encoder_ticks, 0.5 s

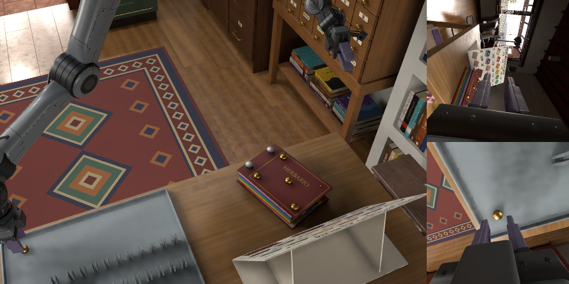R joints -11 23 89 52 -36 -71 -104, 11 -730 54, -1 0 -100, 77 -64 0, 34. L joints 12 62 -73 89 33 33 -42, 430 260 226, 68 -73 -8, -2 -13 99, 29. Torso joints 685. Base. Camera 801 -876 1081, -43 53 -73, 79 62 -2
1924,2307,3056,2639,1636,1242,859,34,2179,2751,1222,3063,2429,2427,1566,29,685,0,0,2048

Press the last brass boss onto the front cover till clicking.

1917,2321,3025,2581,1667,1293,848,34,2179,2751,1222,3063,2429,2426,1566,29,685,0,0,2048
